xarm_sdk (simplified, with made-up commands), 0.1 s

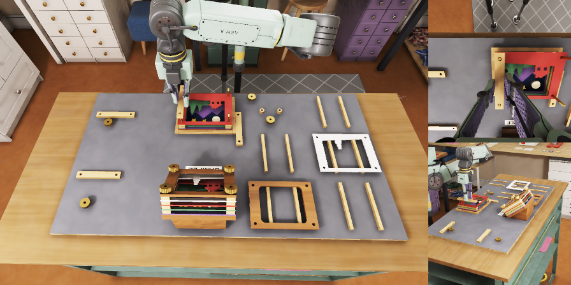R 489 -155 957, 0 -1 -100, 24 97 -1, 17. Base. Camera 997 -160 1508, -52 10 -85, 22 98 -2
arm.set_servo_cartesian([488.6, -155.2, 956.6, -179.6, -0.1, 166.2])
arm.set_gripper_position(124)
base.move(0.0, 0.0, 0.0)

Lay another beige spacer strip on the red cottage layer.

arm.set_servo_cartesian([488.7, -155.2, 951.2, -179.6, -0.1, 166.2])
arm.set_gripper_position(80)
base.move(-0.1, 0.0, 0.0)
